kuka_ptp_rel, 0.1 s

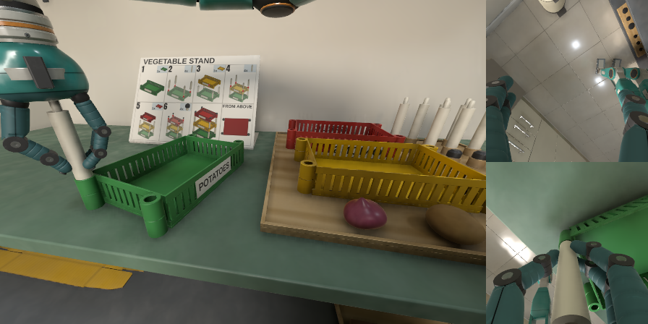R joints 96 34 -71 76 -92 92 -33, 529 -47 944, 0 -3 -100, 7 -100 3, 10, tips 0 -16 144, 12 12 146, -12 11 146. L joints 99 134 -74 115 -66 100 -84, 233 522 1115, 0 0 -100, 0 -100 0, 126, tips 0 75 145, 12 -74 147, -12 -74 147. Torso joints 468. Base. Head -42 24. Camera 175 -62 1053, 68 -61 -41, -67 -74 0

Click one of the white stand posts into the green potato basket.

R: PTP_REL {A1 0.30, A2 0.01, A3 0.12, A4 -0.08, A5 0.32, A6 0.47, A7 0.01}
R: GRIP(0.0)
L: PTP_REL {A1 0.02, A2 0.12, A3 -0.01, A4 0.08, A5 0.02, A6 0.00, A7 -0.04}
